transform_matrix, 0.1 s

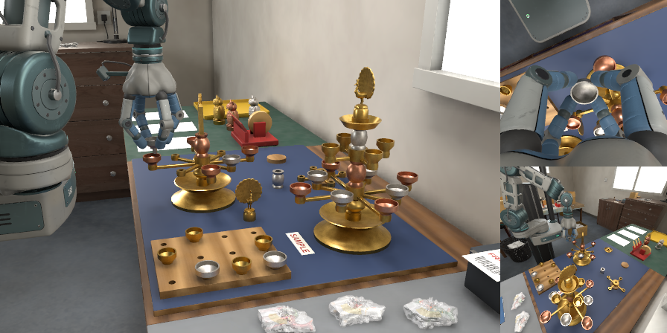R 337 125 181, 0 0 -100, 92 39 0, 34, tips 0 -25 158, 27 0 157, 0 28 158, -27 0 157. Base. Camera 270 -872 460, 25 91 -33, 96 -27 0
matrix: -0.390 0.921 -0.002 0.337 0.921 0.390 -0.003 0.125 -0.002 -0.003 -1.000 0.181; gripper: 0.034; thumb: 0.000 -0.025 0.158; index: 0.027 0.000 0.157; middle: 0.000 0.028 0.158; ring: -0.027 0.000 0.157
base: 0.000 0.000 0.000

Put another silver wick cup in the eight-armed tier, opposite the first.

matrix: -0.326 0.945 0.001 0.362 0.945 0.326 0.001 0.172 0.001 0.001 -1.000 0.188; gripper: 0.019; thumb: 0.000 -0.016 0.154; index: 0.015 0.000 0.152; middle: 0.000 0.013 0.152; ring: -0.015 0.000 0.152
